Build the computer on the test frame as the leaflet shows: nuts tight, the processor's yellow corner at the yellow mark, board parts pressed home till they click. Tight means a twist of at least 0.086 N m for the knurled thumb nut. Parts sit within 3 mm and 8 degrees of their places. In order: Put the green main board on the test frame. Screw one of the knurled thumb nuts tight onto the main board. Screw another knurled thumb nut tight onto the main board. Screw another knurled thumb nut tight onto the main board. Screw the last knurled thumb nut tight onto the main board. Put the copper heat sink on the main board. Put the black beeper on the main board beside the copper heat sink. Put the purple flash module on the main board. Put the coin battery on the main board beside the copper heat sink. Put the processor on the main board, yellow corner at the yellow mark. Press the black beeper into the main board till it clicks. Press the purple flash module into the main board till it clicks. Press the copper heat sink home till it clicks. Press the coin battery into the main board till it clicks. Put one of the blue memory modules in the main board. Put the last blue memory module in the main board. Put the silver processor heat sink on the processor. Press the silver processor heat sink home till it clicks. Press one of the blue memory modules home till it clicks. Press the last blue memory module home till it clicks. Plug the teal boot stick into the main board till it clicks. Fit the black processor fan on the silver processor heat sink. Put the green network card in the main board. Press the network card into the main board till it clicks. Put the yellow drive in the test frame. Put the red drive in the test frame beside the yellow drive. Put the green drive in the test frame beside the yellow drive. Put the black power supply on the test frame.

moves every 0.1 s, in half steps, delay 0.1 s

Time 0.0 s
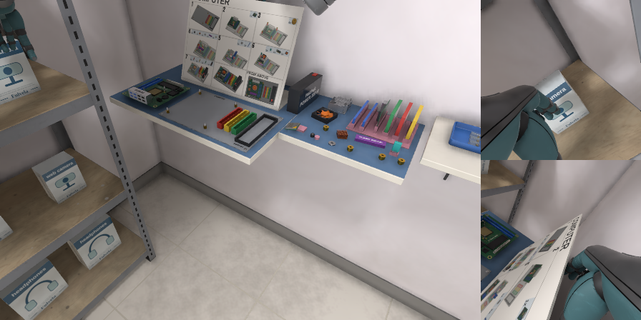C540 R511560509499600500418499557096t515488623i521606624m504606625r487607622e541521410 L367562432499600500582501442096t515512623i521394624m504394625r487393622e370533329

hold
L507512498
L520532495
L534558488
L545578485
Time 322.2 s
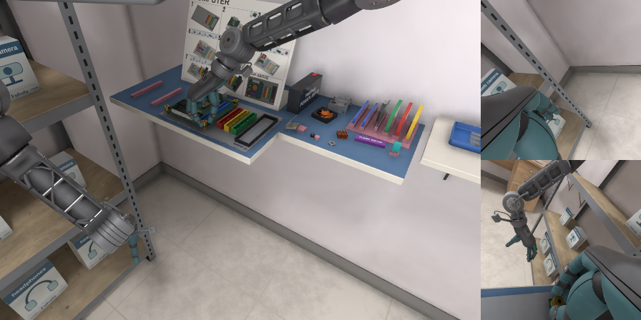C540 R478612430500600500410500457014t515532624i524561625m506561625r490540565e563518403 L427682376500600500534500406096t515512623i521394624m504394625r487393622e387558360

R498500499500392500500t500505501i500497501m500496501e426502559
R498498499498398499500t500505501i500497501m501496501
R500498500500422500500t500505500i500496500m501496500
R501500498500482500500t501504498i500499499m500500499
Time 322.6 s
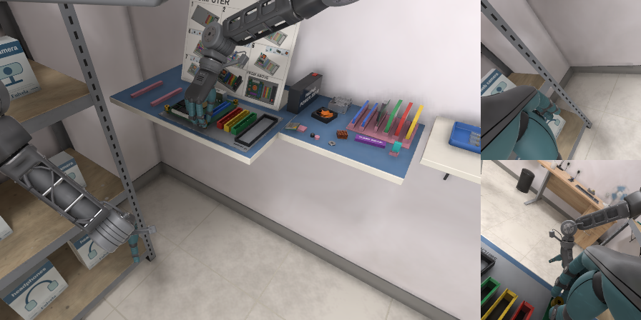C540 R478612430499600500457500410010t515533625i524559626m507558626r490540566e550519413 L427682376500600500534500406096t515512623i521394624m504394625r487393622e387558360

R501502498499544498500t501511496i499496498m499497497r500500498e530498481
R502500499499588498500t501515495i499495498m499495497r500500497
R500500500500606500500t501510497i499497499m500497498r500500498e576494446
R500500500499604502500t501502500i500499500m500499500r500500501
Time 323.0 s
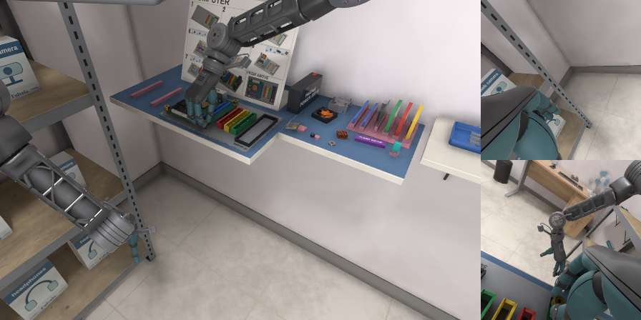C540 R478612430501600500419500441007t514536624i523558625m506558624r490540563e560518406 L427682376500600500534500406096t515512623i521394624m504394625r487393622e387558360

R500498500499580502500t501497501i500502501m501502501r500500502
R498498499500520500500t501495500i500504500m500503500r500500502
R498500499502456501500t500495500i500504500m500504500
R498500501502412501500e444504549
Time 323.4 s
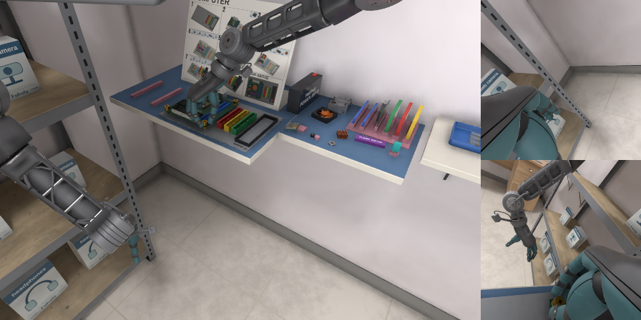C540 R478612429500600500410500457015t515531624i523561625m506561625r490540565e563518403 L427682376500600500534500406096t515512623i521394624m504394625r487393622e387558360

R500500500500392500500t500505500i500496500m500496500r500500501
R500498500498398499500i500496500m500496500
R501500498498422499500i500495500m500496500
R501500498500482500500t500503499i500500499m500501500e484496512
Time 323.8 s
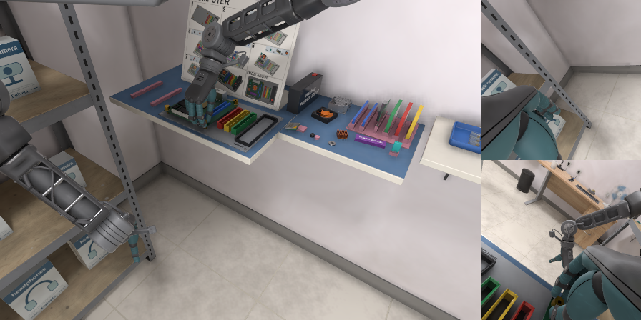C540 R478612430500600500456500410010t515533625i524559625m506559625r490540566e550519413 L427682376500600500534500406096t515512623i521394624m504394625r487393622e387558360

R501500498500544500500t501513495i499496498m500496498r500500498
R501500498500588500500t502523491i498492497m500492496r500500497
R500500500498606499500t502518494i499493498m500493497r500500498e574496445
R498498499498602499500t501504499i500498499m500498499r500500501
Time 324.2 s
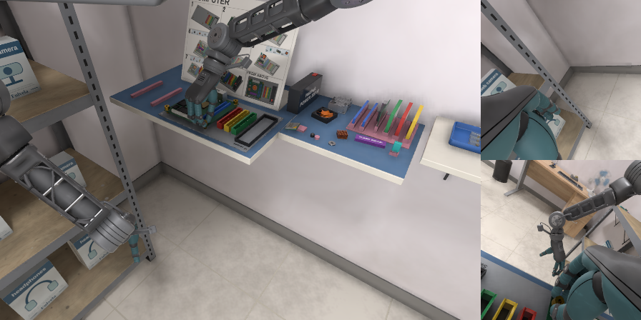C540 R478612430500600500419500441007t515536624i523558625m506558624r490540564e560518406 L427682376500600500534500406096t515512623i521394624m504394625r487393622e387558360

R498498499500580500500t500496501i500502500m500502501r500500502
R498498499501520502500t500494500i500504500m500504500r500500502
R500500500501456502500t500495500i500504500m500504500
R499502502500412500500e444504549
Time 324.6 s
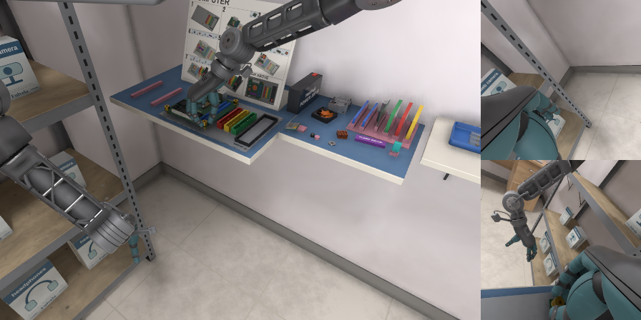C540 R478612429500600500410500457016t515531624i524561625m506562625r490540566e563518403 L427682376500600500534500406096t515512623i521394624m504394625r487393622e387558360

R498500499500394500500t500505500i500498501m500496501
R498498499500398500500t500505500i500498501m500496501
R501498498498420499500t500505500i500497500m500496500
R502500501499480498500t500503499i500499499m500499499e482496514
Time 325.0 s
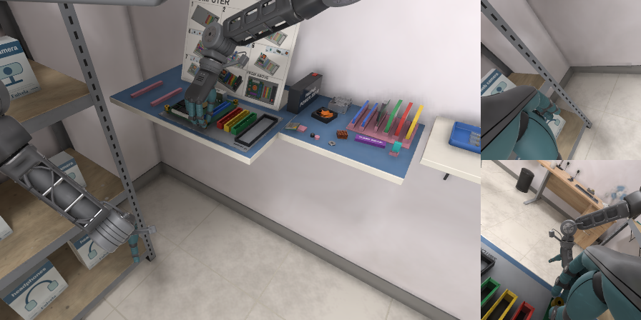C540 R478612430499600500457500410012t515533625i524560625m506559626r490540566e550519413 L427682376500600500534500406096t515512623i521394624m504394625r487393622e387558360

R500500500501544498500t501513496i499495498m500495497r500500498
R502500499500590500500t502522491i498491496m499491495r500500497e567498458
R501500498500608500500t502518494i499493498m499492497r500500498
R500500500500602500500t501505499i500498500m500498500r500500501
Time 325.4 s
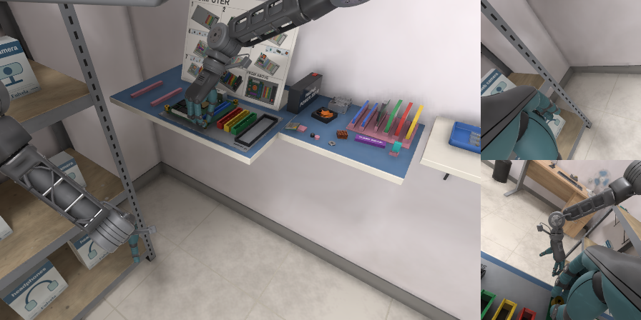C540 R478612430500600500419500442007t515536623i523558624m506558624r490540564e560518407 L427682376500600500534500406096t515512623i521394624m504394625r487393622e386559360

R498498499499578502500t500496501i500502501m501502501r500500502
R498498499499518502500t500494501i500505500m501504500r500500502e513494491
R500500500500458500500i500504500
R499502502500412500500i500502500
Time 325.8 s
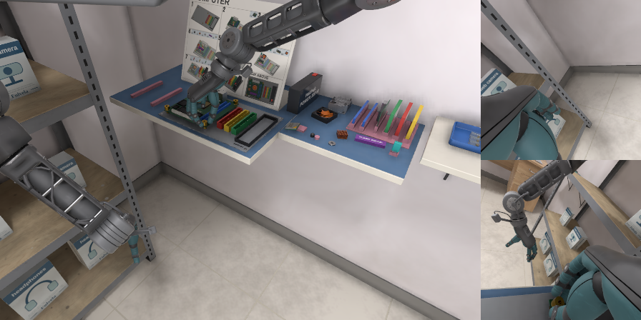C540 R478612430500600500410500457016t515531625i524562625m507561625r490540566e563517404 L427682376500600500534500406096t515512623i521394624m504394625r487393622e387558360

R498500499500392500500t500506500i500497501m500496501e425504557
R499498498500398500500
R500498500500422500500i500496500
R501500498500482500500t500507498m499498499
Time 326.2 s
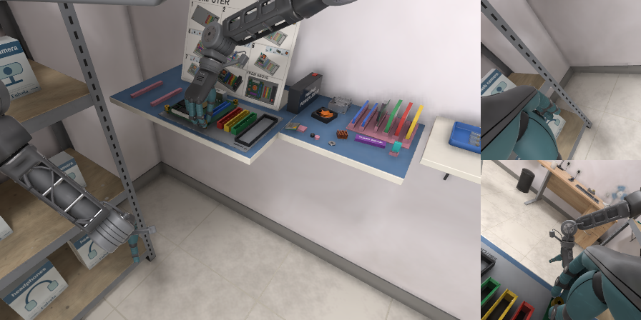C540 R478612430500600500456500410010t516534625i524559626m507559626r490540566e550518413 L427682376500600500534500406096t515512623i521394624m504394625r487393622e387558360

R501502498500544500500t501516494i499494498m499494496r500500498e532498481
R502502499498588499500t502522490i498492496m499491494r500500497
R500500500498606499500t502520492m500492495
R498500499500604500500t502523490i498491496m500489494r500500497e570492448
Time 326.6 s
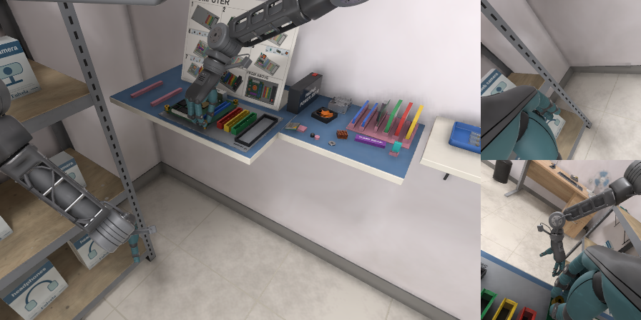C540 R478612430500600500419500441006t516537624i523558624m506558624r490540563e560518406 L427682376500600500534500406096t515512623i521394624m504394625r487393622e387558360

R498498499500586500500t502524490i498490496r500500497
R498496501499550502500m499489495
R498496499501520502500i498489496r500501497
hold
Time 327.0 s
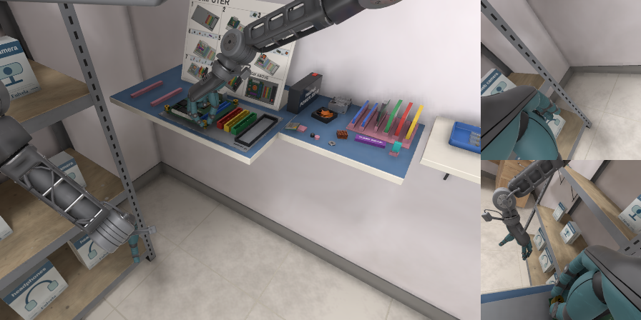C540 R478612430500600500402500478006t516537624i523557624m506558624r490540560e567517401 L427682376500600500534500406096t515512623i521394624m504394625r487393622e387558360

R498498501
Rt501519493i498493497m500491496r500500498
R497498503500496500500t500507498i499498499m500497499r500499500
R497498503500488500500t500499500i500501500m500501500r500500501
R498500501500466500500t500497500i500503500m500504500
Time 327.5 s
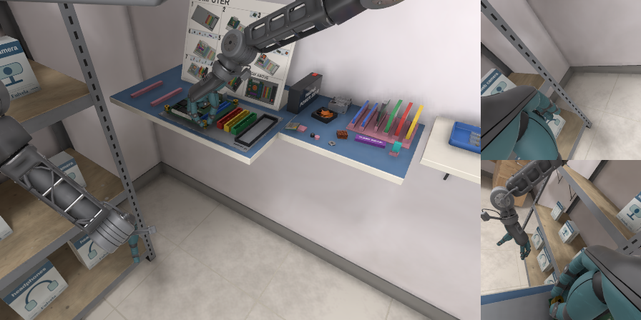C540 R478612430500600500403500476007t516536624i523558624m506558625r490541558e566517401 L427682376500600500534500406096t515512623i521394624m504394625r487393622e387558360

R498500501500440500500t500497500i500504500m500505500
R500500500500412500500i500503500e444504547
R501500498500396500500t499500500i500498501m500497501r500499507
R501500498500400500500i500498501m500496501
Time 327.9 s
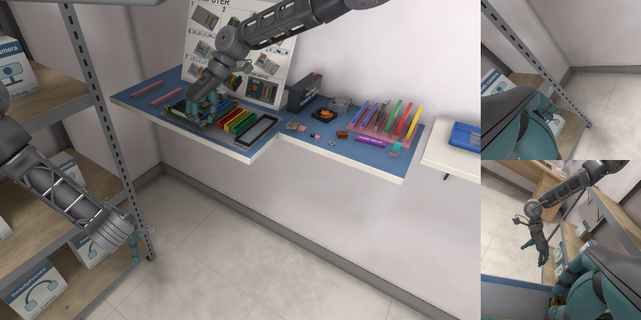C540 R478612430499600500425500434015t516532624i524562625m506563625r490541559e556518409 L427682376500600500534500406096t515512623i521394624m504394625r487393622e387558360

R501500498501422498500t499500500i500497500m500496500
R502500499499480498500t500504499i500500499m500500499e482496514
R500500500499544498500t501512496i499496498m500497497r500500498
R502502501500590500500t502522492i499492497m500492496r500500497e565498457
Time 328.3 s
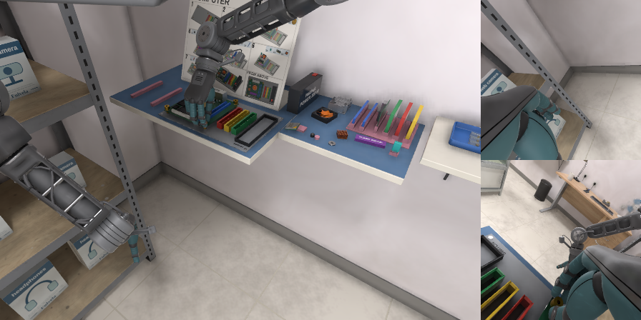C540 R478612430500600500452500412011t515533624i523559625m506559625r490540566e552518412 L427682376499600500534500406096t515512623i521394624m504394625r487393622e387558360

R502502499500608500500t503525490i498489496m499490495
R500500500500604500500t502517494i499493498m499495498
R498498499499580502500t501503499i499500500m500501500r500500502
R498498499499518502500t500494501i500505501m501506502r500500503e512496493
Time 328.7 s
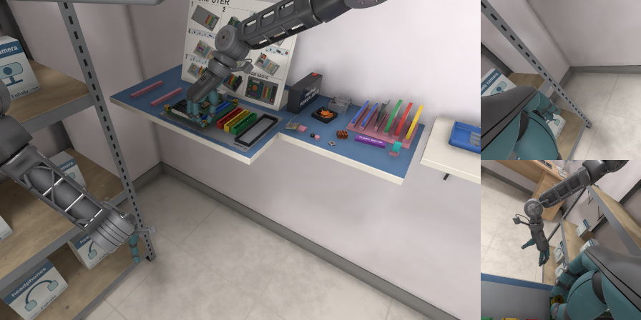C540 R478612430501600500407501464006t515537623i524559625m505557624r490540563e565517402 L427682376500600500534500406096t515512623i521394624m504394625r487393622e387558360

R498500499499456502500t500493501i500505501m501506502
R496500499500412500500t500493501i500505500m501506501
R499500498500394500500t500503500i500496500m500496500e425502557
R501500498500398500500i500495500
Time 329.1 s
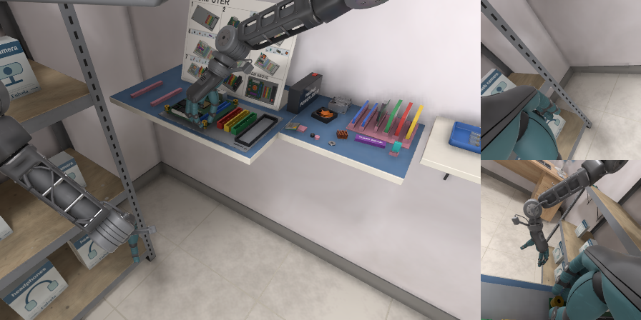C540 R478612429500600500425500434019t515530624i523564625m507564625r490540566e556518409 L427682376500600500534500406096t515512623i521394624m504394625r487393622e387558360

R502500501500420500500t500506500i500496500
R501500498500482500500t500502500m500499500
R500500500501544498500t501511497i499496499m500497498r500500498e532498481
R502502499501590498500t502520492i499492497m499492496r500500497
